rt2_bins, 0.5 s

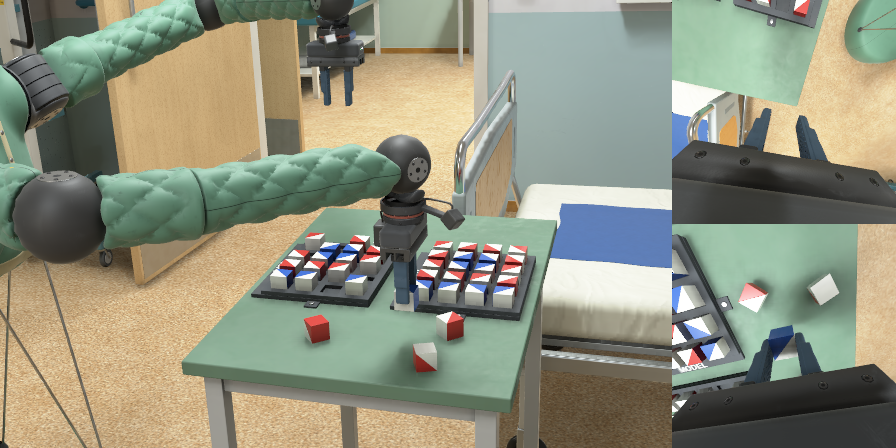R 950 -57 89, 1 0 -100, -3 -100 0, 31. L 683 462 272, 0 0 -100, -100 0 0, 36. Camera 1277 -1334 695, -30 89 -35, 95 30 -5

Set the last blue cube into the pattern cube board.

0 60 180 127 127 127 130 206 128 128 128 128 128 128 172
